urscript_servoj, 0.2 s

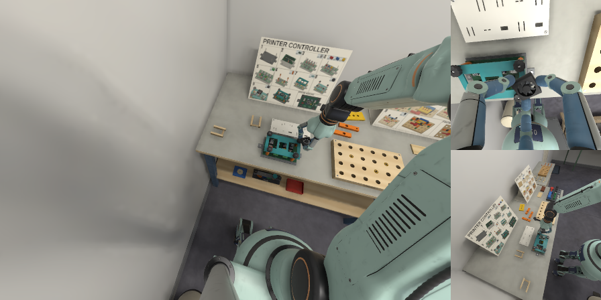R joints 2 21 111 0 40 122, 445 -18 110, 1 0 -100, -57 -82 -1, 41, tips 0 -29 146, 24 13 146, -25 15 146. Torso joints 288. Base. Camera 33 228 669, 44 13 -89, 28 -96 0
servoj([0.0404, 0.3648, 1.9414, 0.0069, 0.7017, 2.1312])
rq_move(181)
set_thumb([0.000, -0.029, 0.146])
set_index([0.024, 0.013, 0.146])
set_middle([-0.025, 0.015, 0.146])
set_torso([0.288])
set_base([0.000, 0.000, 0.0000])

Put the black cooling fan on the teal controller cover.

servoj([-0.0758, 0.3579, 1.9672, -0.0232, 0.6855, 2.5397])
rq_move(207)
set_thumb([0.000, -0.021, 0.144])
set_index([0.015, 0.009, 0.143])
set_middle([-0.015, 0.009, 0.143])
